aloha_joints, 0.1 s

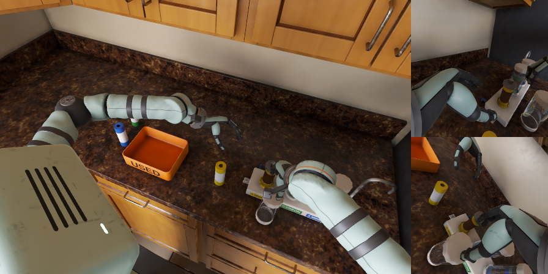R joints 82 87 -64 124 102 -69 57, 462 -238 181, -1 1 -100, 91 41 -1, 65, tips 12 0 105, 18 78 105, 3 78 106. L joints 86 46 -72 92 106 -34 64, 538 -68 186, -28 -71 -65, -93 36 0, 56, tips 13 -5 104, 18 -73 106, 3 -74 105. Torso joints 274. Base. Camera 78 -210 777, 57 29 -77, 46 -89 1
[1.505, 0.806, -1.254, 1.598, 1.843, -0.593, 1.120, 0.69, 0.013, -0.005, 0.104, 0.018, -0.073, 0.106, 0.003, -0.074, 0.105, 1.424, 1.523, -1.111, 2.165, 1.773, -1.212, 0.994, 0.81, 0.012, 0.000, 0.105, 0.018, 0.078, 0.105, 0.003, 0.078, 0.106, 0.274, 0.000, 0.000, 0.000]

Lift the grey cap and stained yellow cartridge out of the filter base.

[1.505, 0.805, -1.253, 1.597, 1.845, -0.595, 1.119, 0.69, 0.012, -0.004, 0.104, 0.018, -0.073, 0.106, 0.003, -0.074, 0.105, 1.506, 1.379, -1.152, 2.038, 1.724, -1.348, 1.204, 0.81, 0.012, 0.001, 0.105, 0.018, 0.078, 0.105, 0.003, 0.077, 0.105, 0.274, 0.000, 0.000, 0.000]
